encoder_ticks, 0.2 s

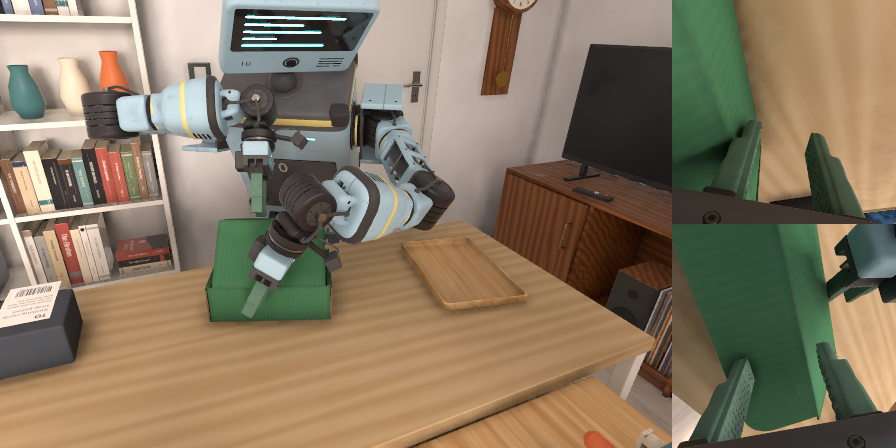R joints 135 13 -84 114 71 -93 -1, 478 29 168, 52 10 -85, 83 17 53, 50. L joints 107 22 -61 75 82 -83 134, 638 66 64, 9 -44 -89, 99 -3 12, 36. Torso joints 299. Base. Camera 1199 280 494, -89 -12 -43, -14 99 2
3582,2196,1095,3347,2860,987,2034,50,3265,2297,1350,2899,2983,1099,3569,36,299,0,0,2048

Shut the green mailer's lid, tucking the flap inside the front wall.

3567,2195,1081,3339,2840,999,2030,50,3265,2297,1350,2899,2982,1100,3568,36,299,0,0,2048
